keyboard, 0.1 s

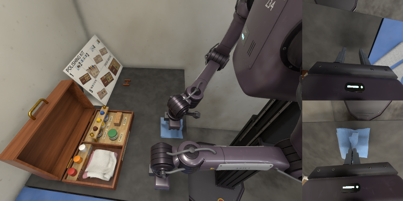R 71 628 408, -5 97 24, -7 24 -97, 3. L 10 626 159, 0 100 0, -6 0 -100, 41. Base. Camera 1508, -4 74 67, 100 5 0

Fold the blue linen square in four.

R> a1 f8 s5 l1 x2
